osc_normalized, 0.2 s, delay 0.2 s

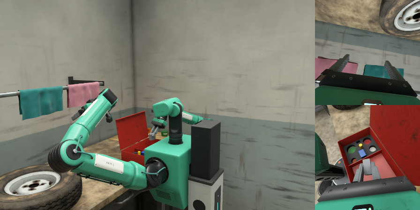R 389 -278 148, 20 63 -75, 95 -30 0, 22. L 456 260 384, 87 0 -50, -1 100 0, 110. Base. Camera -547 1106 656, 53 -83 -17, -84 -54 -2

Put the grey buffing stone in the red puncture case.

[0.018, 0.275, -0.003, 0.003, 0.004, 0.128, 0.66, 0.000, 0.000, 0.000, 0.000, 0.000, 0.000, -1.00, 0.000, 0.000, 0.000]
